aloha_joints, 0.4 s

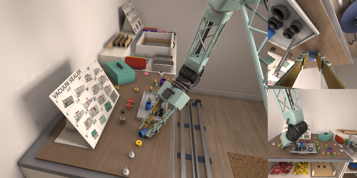R joints 66 39 124 54 54 20, 447 -394 41, 48 52 -71, -73 68 0, 38. Torso joints 69. Base. Camera 387 225 674, 17 -82 -55, -97 -22 2
[1.150, 0.674, 2.166, 0.941, 0.936, 0.353, 0.21, 0.069, 0.000, 0.000, 0.000]

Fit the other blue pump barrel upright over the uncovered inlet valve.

[1.149, 0.674, 2.165, 0.942, 0.937, 0.354, 0.00, 0.069, 0.000, 0.000, 0.000]
